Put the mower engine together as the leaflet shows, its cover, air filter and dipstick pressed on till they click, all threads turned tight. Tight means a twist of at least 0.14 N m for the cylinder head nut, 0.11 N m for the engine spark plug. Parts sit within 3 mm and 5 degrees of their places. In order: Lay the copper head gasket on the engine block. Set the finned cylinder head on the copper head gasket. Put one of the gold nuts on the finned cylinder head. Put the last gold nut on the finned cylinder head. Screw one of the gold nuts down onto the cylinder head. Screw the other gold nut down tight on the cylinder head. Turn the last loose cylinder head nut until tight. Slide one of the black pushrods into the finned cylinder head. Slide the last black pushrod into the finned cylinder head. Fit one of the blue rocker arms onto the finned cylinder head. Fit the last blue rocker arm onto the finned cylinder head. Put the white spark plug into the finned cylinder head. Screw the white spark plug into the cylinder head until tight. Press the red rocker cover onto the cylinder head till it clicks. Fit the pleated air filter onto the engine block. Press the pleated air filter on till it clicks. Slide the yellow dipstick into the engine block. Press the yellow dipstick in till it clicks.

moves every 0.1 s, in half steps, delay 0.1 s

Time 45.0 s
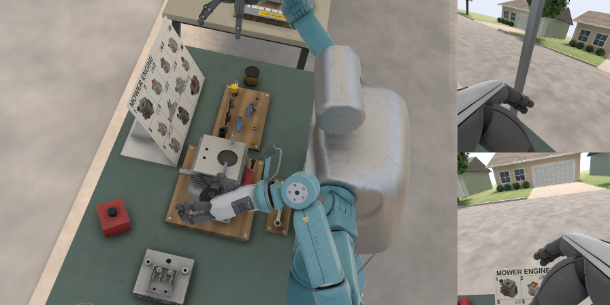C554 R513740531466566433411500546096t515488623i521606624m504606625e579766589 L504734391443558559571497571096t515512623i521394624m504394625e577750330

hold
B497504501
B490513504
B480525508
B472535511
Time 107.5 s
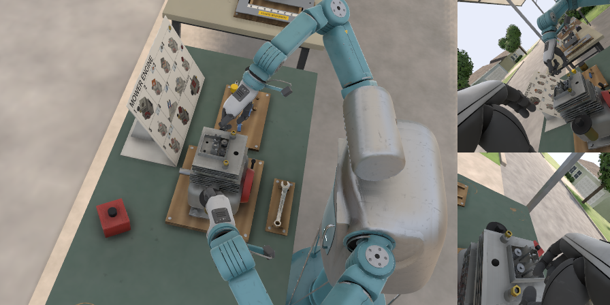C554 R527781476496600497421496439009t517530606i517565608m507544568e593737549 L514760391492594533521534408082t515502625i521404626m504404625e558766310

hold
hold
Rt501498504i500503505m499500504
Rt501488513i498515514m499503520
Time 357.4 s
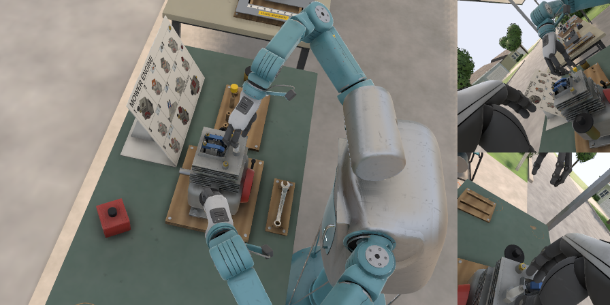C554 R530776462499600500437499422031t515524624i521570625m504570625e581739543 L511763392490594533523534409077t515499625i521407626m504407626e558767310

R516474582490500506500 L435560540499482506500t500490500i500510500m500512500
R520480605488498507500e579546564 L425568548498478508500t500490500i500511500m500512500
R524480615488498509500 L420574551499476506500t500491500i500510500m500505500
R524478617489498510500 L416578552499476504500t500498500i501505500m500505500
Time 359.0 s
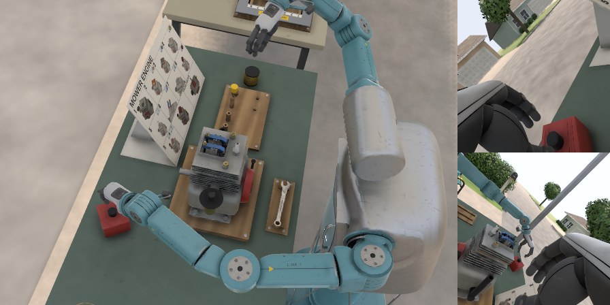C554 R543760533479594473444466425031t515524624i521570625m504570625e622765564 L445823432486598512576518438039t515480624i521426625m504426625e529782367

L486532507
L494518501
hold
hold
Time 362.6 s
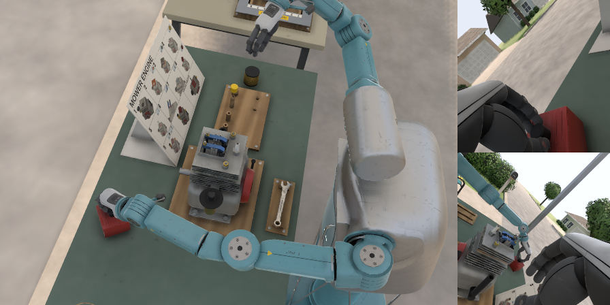C554 R544760533479594473443466425031t515524624i521570625m504570625e622764564 L442834433487599510578517440018t515469624i521435625m504435625e531785382

L500462500t503477492
L500464500
L500480500
hold
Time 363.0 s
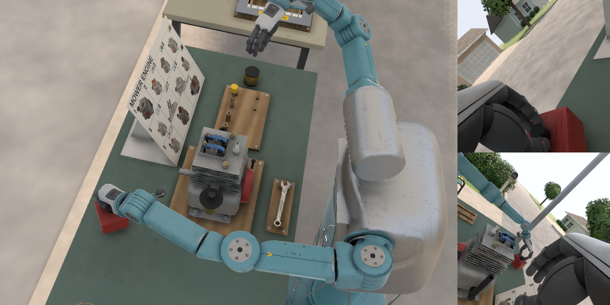C554 R544760533479594473444466425031t515524624i521570625m504570625e622764564 L442827433487599511578517440018t515469624i521435625m504435625e530782380

hold
hold
L515478508500494500500e495488468
L531454516500486500500e493476443
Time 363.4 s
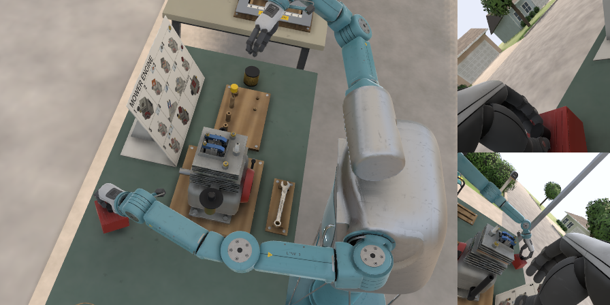C554 R543760533479594473443466425031t515524624i521570625m504570625e622764564 L443827434487599510579517441018t515469624i521435625m504435625e530782380

L551436520500482500500
L561424527500478498500
L568412533502474499500
L574406536502472499500
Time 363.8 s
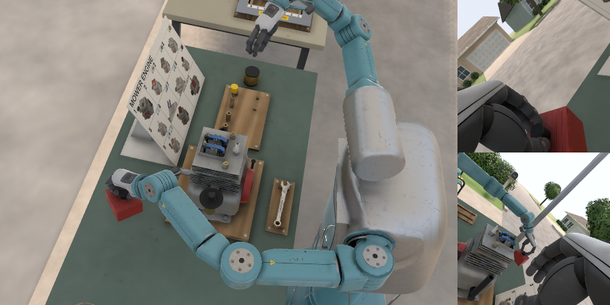C554 R543760533479594473443466425031t515524624i521570625m504570625e622764564 L454812439485599508587517453018t515468624i521435625m504435625e529775368

L574402534500470498500
L576402536500472498500e505434524
L576402536500472498500
L576402534499472498500
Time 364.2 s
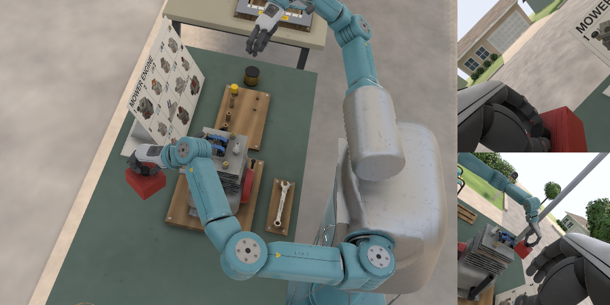C554 R543760533479594473443466425031t515524624i521570625m504570625e622764564 L469791446484599506595517473018t515468624i521435625m504435625e529763369

L576404534499472498500
L576406536500472498500
L581412540500470498500
L587424541500468498500e543426570
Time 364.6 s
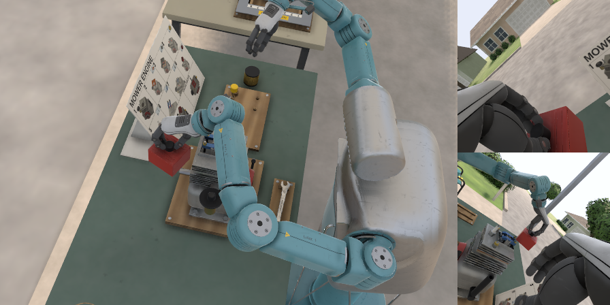C554 R543760533479594473443466425031t515524624i521570625m504570625e622764564 L486771453484599502598516494018t515468624i521435625m504435625e533750380

L591448542498466500500e554424568
L589472540498466500500e560430568
L578490537500468498500e558448561
L565496530500474498500e552460551
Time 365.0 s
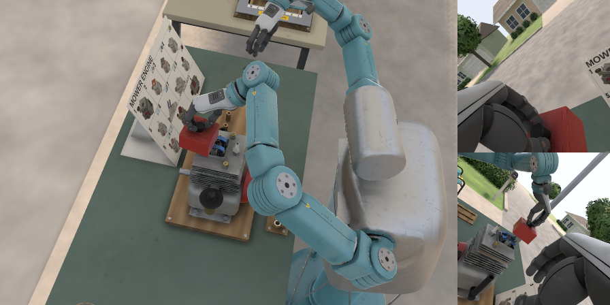C554 R544760533479594473443466425031t515524624i521570625m504570625e622764564 L505761462484599498597516519018t515468624i521435625m504435625e543735394

L546502521500482500500e539476536
L530504513500488500500e524488522
L515506508e509498512
Le503498503
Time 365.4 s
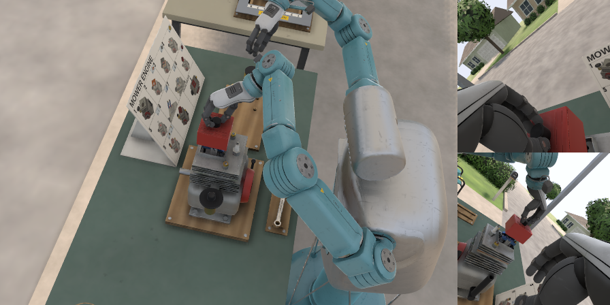C554 R543760533479594473443466425031t515524624i521570625m504570625e622764564 L514762466485599496594516531018t515468624i521435625m504435625e552729403

hold
hold
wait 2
L500512500
L500526500
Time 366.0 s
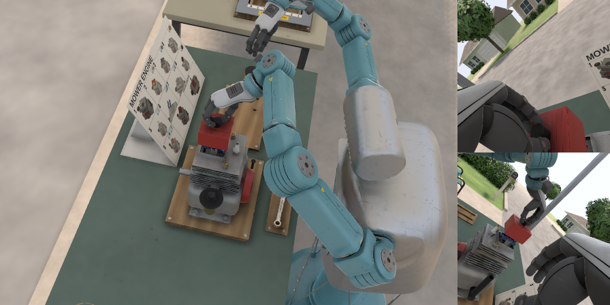C554 R543760533479594473443466425031t515524624i521570625m504570625e622764564 L514762466485599496594515531018t515468624i521435625m504435625e552728403

L500536498
L500536498
L500532500
L500526500
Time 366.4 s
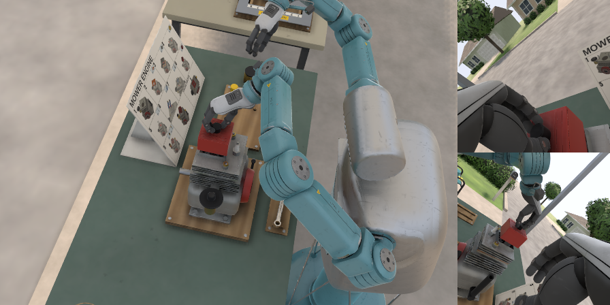C554 R543760533479594473443466425031t515524624i521570625m504570625e622764564 L514769466485599496594515531018t515468624i521435625m504435625e550731402

L500518500t503478492i499516494m501508497
L500514500
L500514500
L500512500
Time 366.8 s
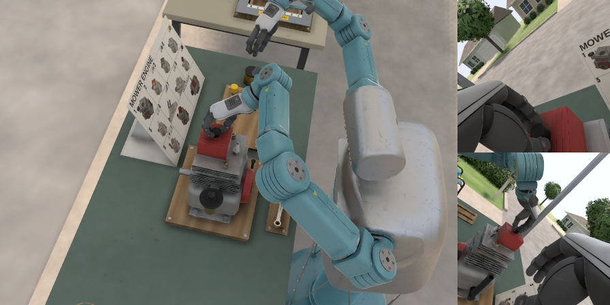C554 R543760533479594473443466425031t515524624i521570625m504570625e622764564 L514774466485599496594515531018t515469624i521435625m504436625e548733402

L500506500
L500502500
hold
hold
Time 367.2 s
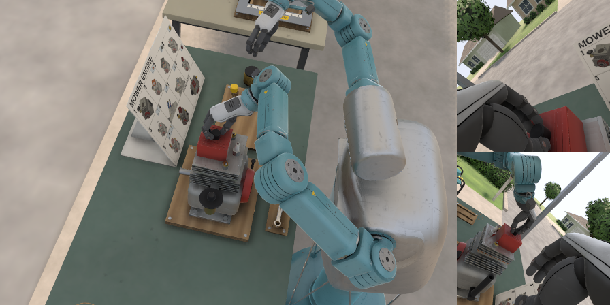C554 R543760533479594473443466425031t515524624i521570625m504570625e622764564 L514776466485599496594515531018t515469624i521435625m504436625e548734402

L500504500
L500510498
L500518500
L500524500
L500530500
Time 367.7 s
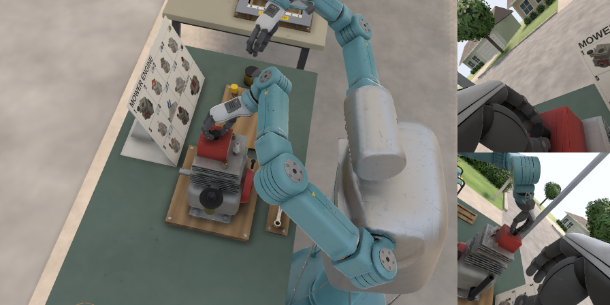C554 R544760533479594473444466425031t515524624i521570625m504570625e622764564 L514776466485599496594516531018t515468624i521435625m504436625e547734402

L498534500t502477492i499516495m500507498
L498536501
hold
L496526501e501502504
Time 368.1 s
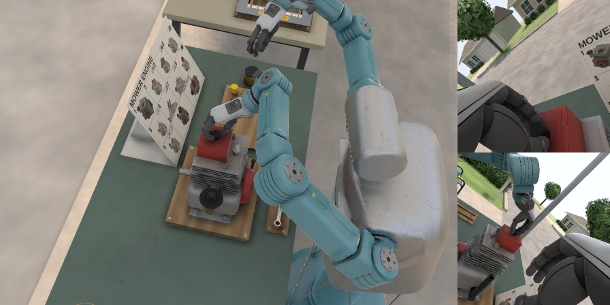C554 R544760533479594473444466425031t515524624i521570625m504570625e622764564 L515776466484599497594516531018t515467623i521434625m504435625e547735402

L496516501
L498508500
L498502500
L498500500
